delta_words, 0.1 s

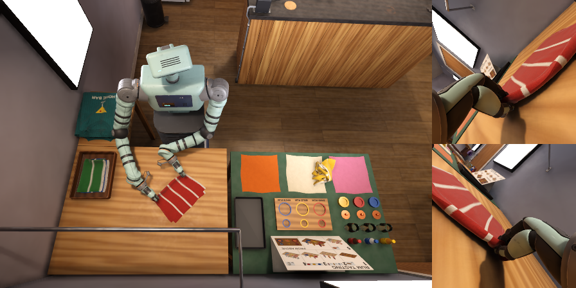R -296 1476 214, 33 88 -34, 62 -47 -63, 0, tips 13 30 105, 20 39 105, 5 39 105. L -145 1477 363, 34 88 -33, -61 47 63, 0, tips 14 -28 104, 18 -40 105, 6 -38 106. Base. Camera 1495, 4 93 37, 100 -4 0

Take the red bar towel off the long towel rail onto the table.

R right 1 down 1 near 1t501517494i496490495m500495497 L right 1 down 1 near 1t500484494i499512494m498506497 B500500500
